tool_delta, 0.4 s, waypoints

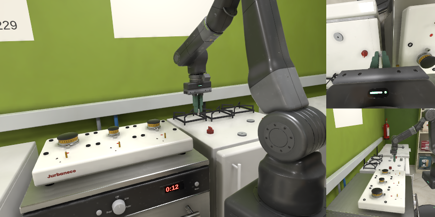R 138 222 899, 1 100 0, -93 1 -36, 9. Base. Camera 1215, -1 23 97, 100 7 0

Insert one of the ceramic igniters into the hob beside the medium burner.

R479643498499500500491 B500500500
